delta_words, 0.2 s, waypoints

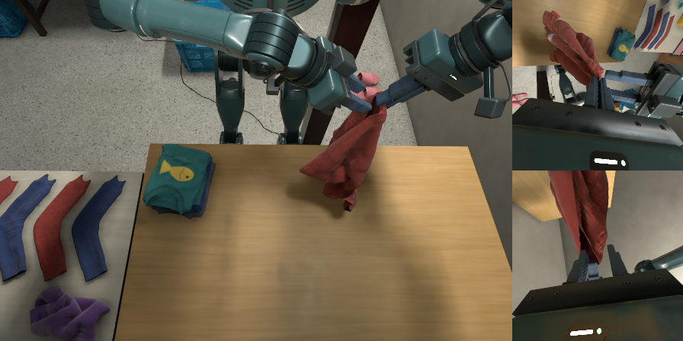R 191 418 347, 79 61 7, -8 -1 100, 36. L 229 405 331, -49 87 9, -87 -50 5, 3. Base. Camera 859, 1 90 43, 100 -2 0

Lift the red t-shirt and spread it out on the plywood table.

R right 2 away 1 tipaway 0 L right 0 open 3 B500500500
